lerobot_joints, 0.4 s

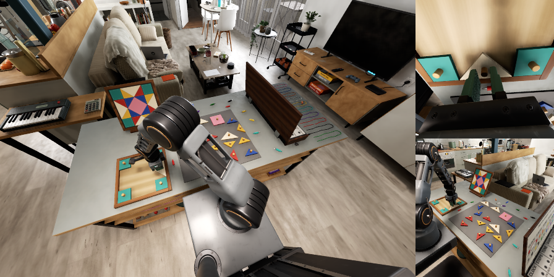R joints -40 40 108 0 32 -55, 399 282 48, 0 1 -100, 100 7 0, 22. Torso joints 518. Base. Camera 9 142 736, 55 -20 -81, -34 -94 0
{"j1.pos": -39.6, "j2.pos": 39.5, "j3.pos": 107.9, "j4.pos": 0.5, "j5.pos": 32.0, "j6.pos": -55.0, "grip.pos": 23, "t1.pos": 518.2, "forward.pos": 0.0, "left.pos": 0.0, "turn_left.pos": 0.0}

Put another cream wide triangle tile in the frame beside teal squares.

{"j1.pos": -32.4, "j2.pos": 31.5, "j3.pos": 114.5, "j4.pos": 0.5, "j5.pos": 33.5, "j6.pos": -62.3, "grip.pos": 27, "t1.pos": 518.1, "forward.pos": 0.0, "left.pos": 0.0, "turn_left.pos": 0.0}
